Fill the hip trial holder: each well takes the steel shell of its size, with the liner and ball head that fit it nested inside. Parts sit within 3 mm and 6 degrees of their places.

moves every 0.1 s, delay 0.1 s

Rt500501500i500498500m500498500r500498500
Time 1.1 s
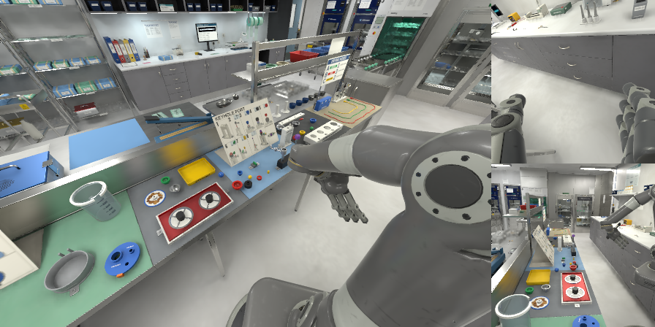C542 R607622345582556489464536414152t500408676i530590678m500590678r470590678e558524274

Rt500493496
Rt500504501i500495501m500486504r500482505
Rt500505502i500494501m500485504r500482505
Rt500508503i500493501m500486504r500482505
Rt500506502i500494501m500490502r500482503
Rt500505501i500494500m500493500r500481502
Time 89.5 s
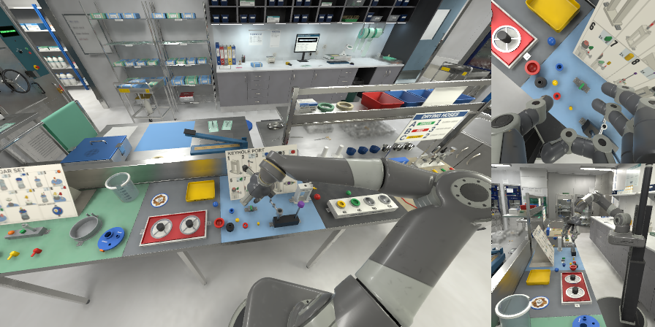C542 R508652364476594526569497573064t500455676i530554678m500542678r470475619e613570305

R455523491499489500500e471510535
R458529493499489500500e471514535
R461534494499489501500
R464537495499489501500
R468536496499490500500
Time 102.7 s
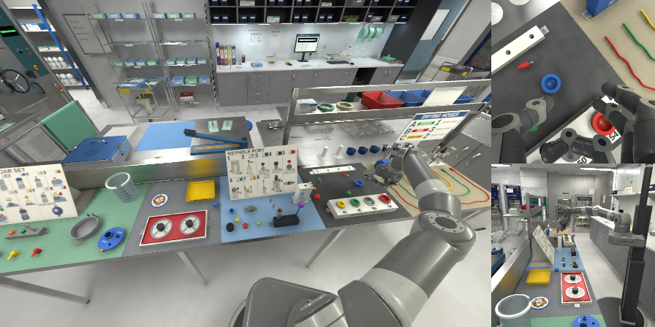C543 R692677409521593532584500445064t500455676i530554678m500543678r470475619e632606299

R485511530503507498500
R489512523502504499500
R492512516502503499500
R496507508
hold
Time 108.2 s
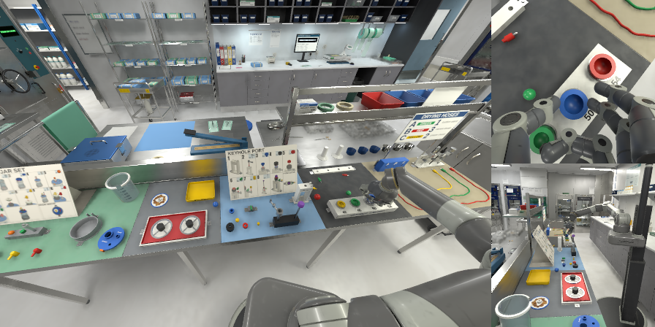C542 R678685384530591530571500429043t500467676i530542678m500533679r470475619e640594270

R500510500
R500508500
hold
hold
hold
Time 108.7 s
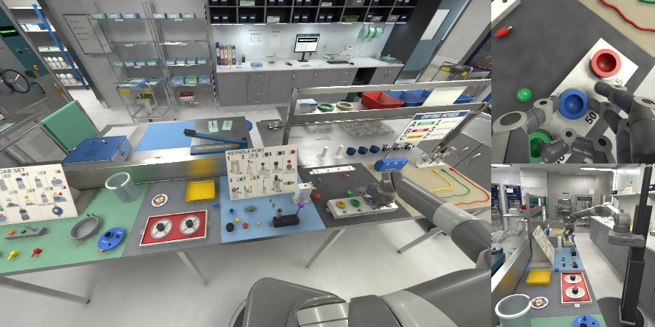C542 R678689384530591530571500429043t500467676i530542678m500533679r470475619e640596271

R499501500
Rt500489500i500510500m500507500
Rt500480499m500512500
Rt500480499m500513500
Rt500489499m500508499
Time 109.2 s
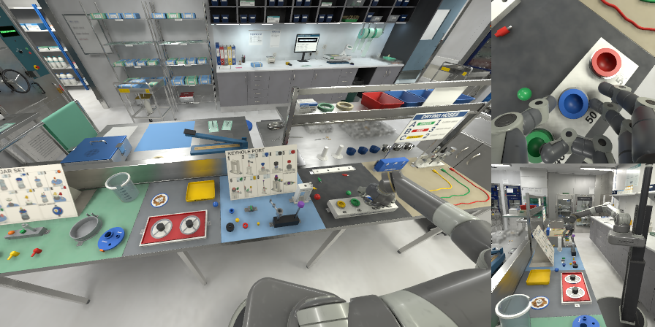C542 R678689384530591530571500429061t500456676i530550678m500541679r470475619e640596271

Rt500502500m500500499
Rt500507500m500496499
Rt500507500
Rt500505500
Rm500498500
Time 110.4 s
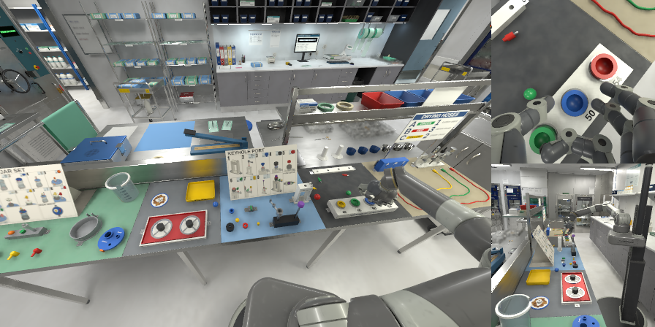C542 R677682385529591530572500431061t500457676i530552678m500541678r470475619e640594271

R487485518495484502500
R485493521496483502500
R483499522496483503500
R484504521495483503500
R485509520495483502500
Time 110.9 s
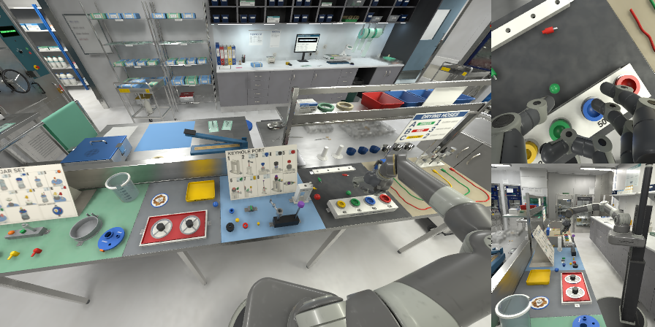C542 R669677396515594529590499457061t500457676i530552678m500541678r470475619e637593279

R485513519495484502500
R487514517496487502500e494516523
R490514514498491501500e496516517
R494509508
hold
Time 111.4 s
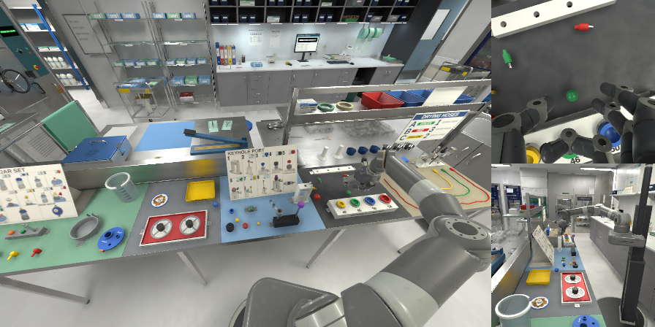C543 R662684405505597525598500479061t500457676i530552678m500541678r470475619e634601293

hold
hold
R500510500
R500521499
R500525499
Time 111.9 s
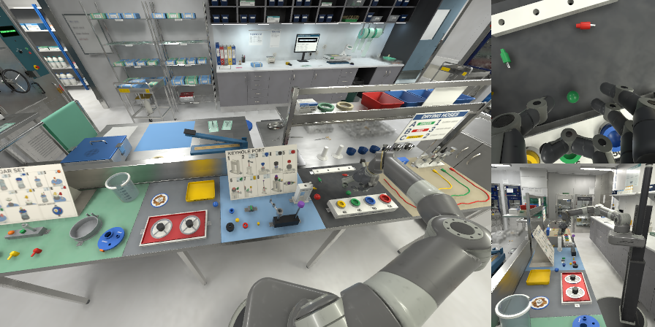C542 R662687405506597525598500479061t500457676i530552678m500541678r470475619e634602293

R500523500
R500519500
R500515500
R500507500
hold
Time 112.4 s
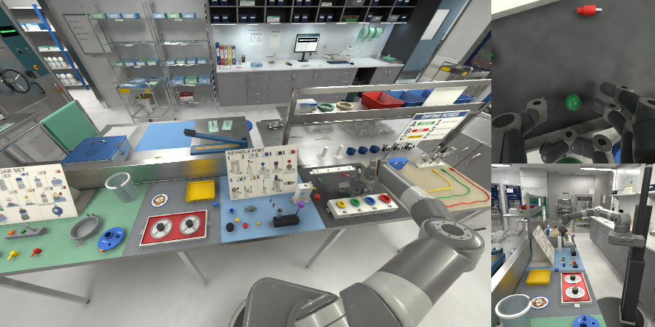C543 R662698405506597525598500479061t500457676i530552678m500541678r470475619e634607294

hold
hold
Rt500512500i500488500m500490500
Rt500517500i500487500m500490501
Rt500517500i500487500m500490501
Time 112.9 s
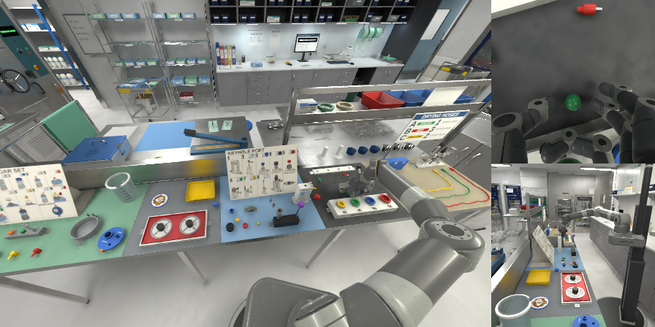C542 R662698405506597525598500479051t500462676i530547678m500536678r470475619e635608294

Rt500514500i500489500m500490500
Rt500509500i500490500m500488499
Rm500489499
hold
Rt500504499m500490498
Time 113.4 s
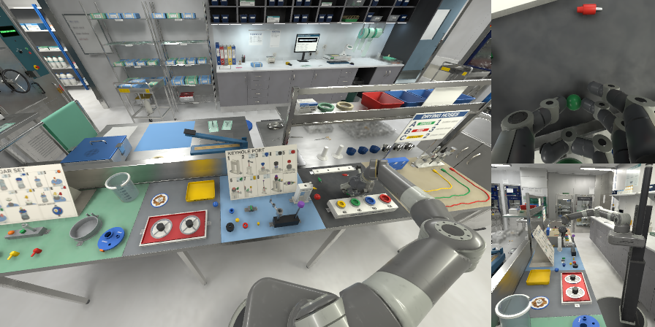C542 R662698405506597525598500479023t500477676i530531678m500523679r470475619e635608294

Rt500506499m500487497
Rt500508498m500486496
Rt500511497m500485495
Rt500513496m500484494
R500499500t500514495
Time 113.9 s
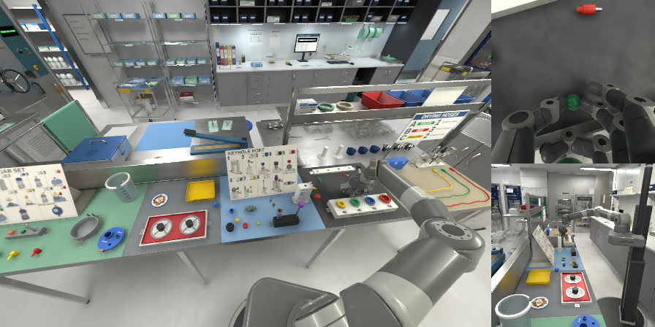C542 R662698405506597525598500479020t500477677i530531678m500521679r470475619e635608294

R500488500e501498498
R500475499500501500500e501490496
R499464495502506500500
R497459490503512499500
R495463479504516498500
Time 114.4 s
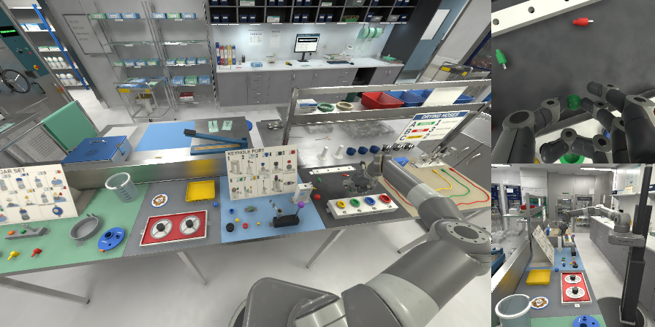C543 R662686403508596527596500473020t500478677i530531678m500522679r470475619e635603291

R492472470504517498500
R490486463504516499500e506477459
R490498462504515499500e505485462
R492507469502511500500e503491470
R494509478501506500500e502496481
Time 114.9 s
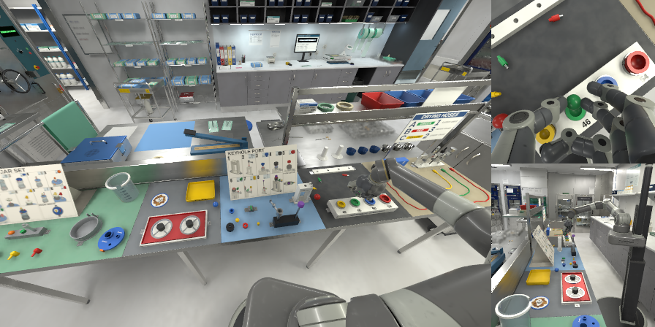C542 R657677386520593530584500445020t500478676i530531678m500522679r470475619e638587272

R497506488e502500490
hold
hold
hold
R500506500
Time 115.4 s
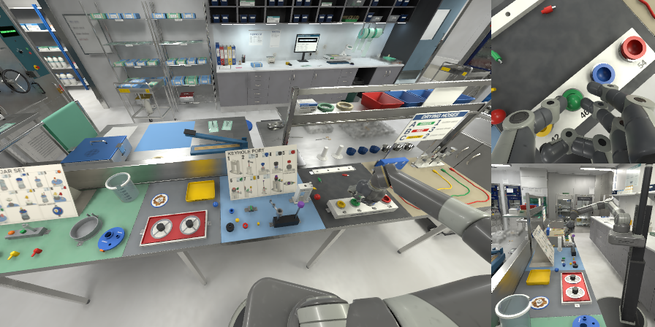C543 R656679381521593530582500443020t500478676i530531678m500522679r470475619e638587266

R501512500
R501513500
R500510500
R500507500
R500506500
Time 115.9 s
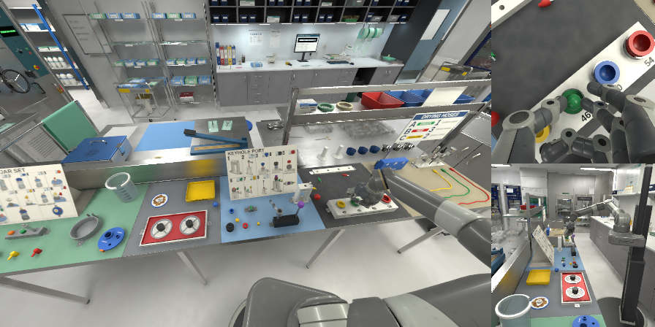C542 R657684381521593530582500443020t500478676i530531678m500522679r470475619e639589267

hold
hold
Rt500502499m500494498
Rt500502498m500491496
Rt500489499i500512500m500508499
Rt500485498i500514501m500509499
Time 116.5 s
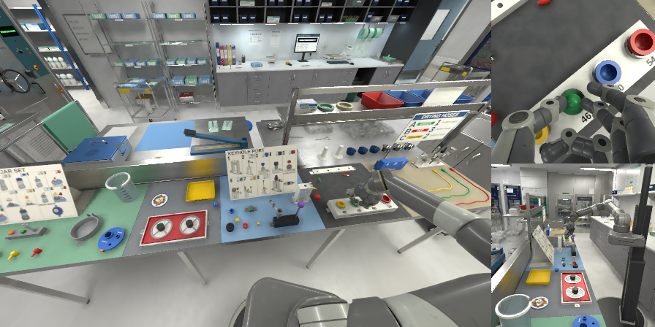C542 R657685381521593530582500443021t500477677i530531678m500522679r470475619e639590267

R500500500t500485498i500514500m500511500
Rt500485499i500510500m500512500
Rt500494501m500507501
Rt500499501i500503500m500504500
Rt500502501
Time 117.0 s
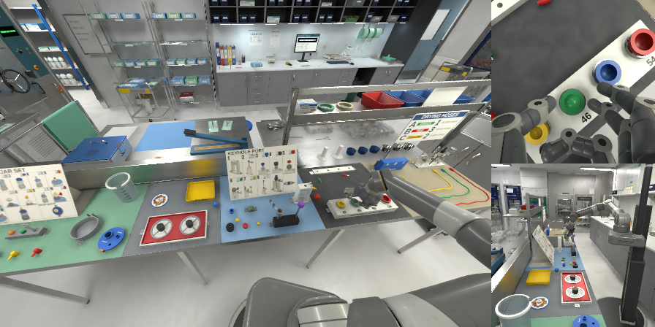C542 R657686381521593530582500443053t500459675i530548678m500536678r470475619e639590267

hold
hold
Rt500501500
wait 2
R500487500
R499472500
R497458499500499500500e494480494
R494452500499497500500e492478493
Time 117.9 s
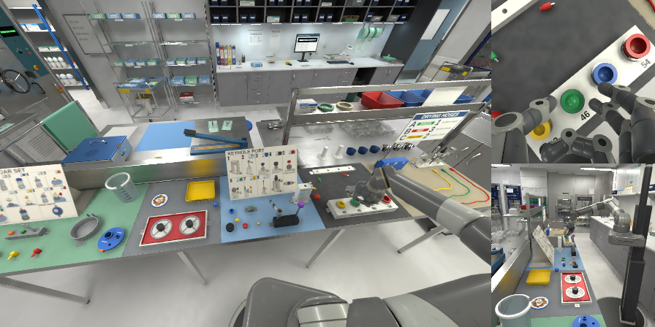C543 R656680381521593530582500443052t500461676i530548678m500537678r470475619e638586266

R483453500499496500500e490476495
R470459501499496501500
R458471501499496501500
R450484501499496500500e491483502
R446494501499496500500e493488505
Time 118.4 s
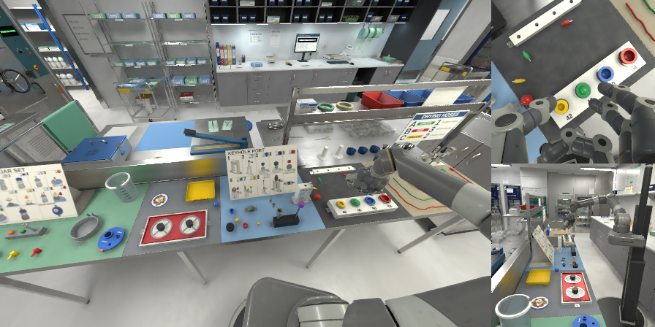C542 R644657382519593530586500448052t500461676i530548678m500537678r470475619e633573264

R445499501499495501500e494491508
R445500501499495501500e494492511
R445500501499496501500e493492513
R445500501499496501500e492493515
R445500501499496501500e492494517
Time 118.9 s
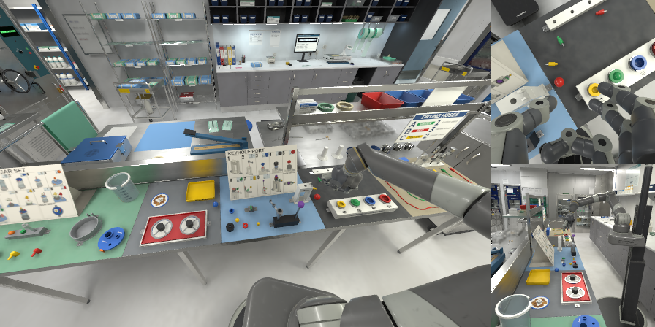C542 R617655382516594531589499455052t500461676i530548678m500537678r470475619e629568269

R445500501499495500500e491494520
R445500501499495500500e490494522
R445500501500496501500e489495523
R445500501500496501500e488496525
R446500501499495501500e486496527
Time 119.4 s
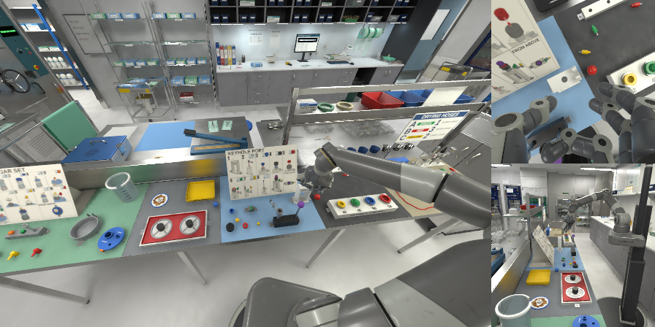C543 R583655383513594531593499463052t500461676i530548678m500537678r470475619e623564280

R445499501499495501500e484497529
R445500501499496501500e482498529
R446500501499496501500e480498530
R446500501500496500500e478499531
R445500501500495500500
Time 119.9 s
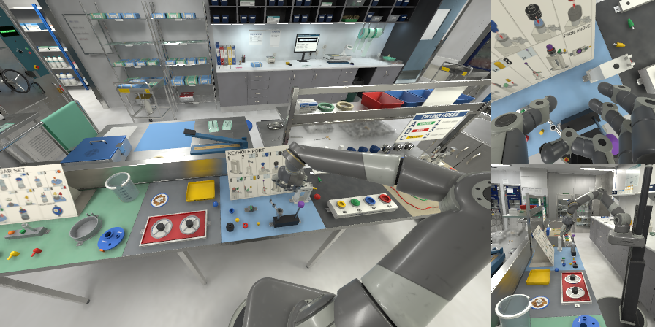C542 R553655384510595530596499470052t500461676i530548678m500537678r470475619e613562296

R445500501499495501500
R445499501499496501500e472501530
R445499501500496501500e471503530
R445500501500496501500e469503529
R445500500499495501500e466504527
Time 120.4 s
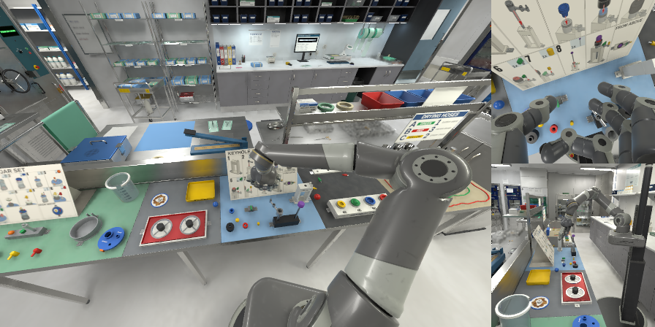C543 R522655384508595530598499478052t500461676i530548678m500537678r470475619e598562314

R446501500499495500500e464505526
R446505501500496500500e463507525
R447510501500496501500e462510525
R449517501500495501500e463515524
R452523501500495501500e464519523
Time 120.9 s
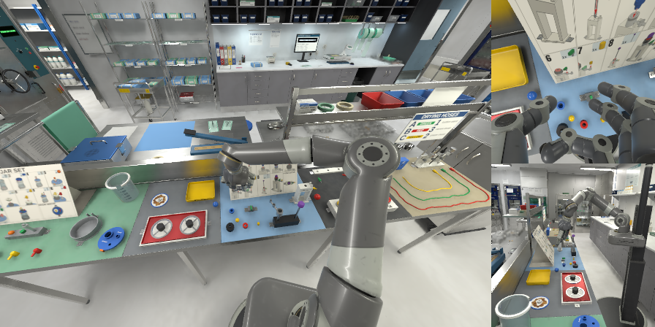C542 R492658385505596529599499486052t500461676i530548678m500537678r470475619e577565329

R456530501500496501500e466523522
R460535500500496501500
R465536500500496501500
R470534500500496501500
R476527501
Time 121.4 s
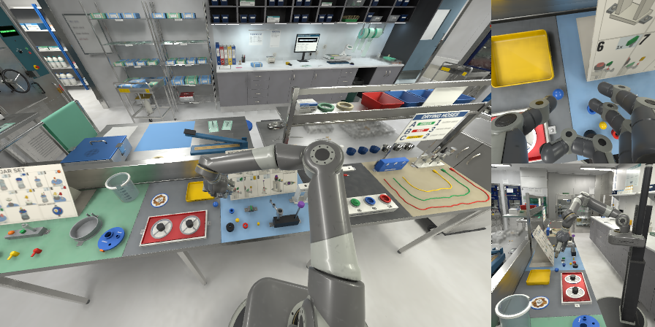C543 R470672385503596528600499493052t500461676i530548678m500537678r470475619e557577340

R483520501501498501500
R491511500
hold
hold
hold
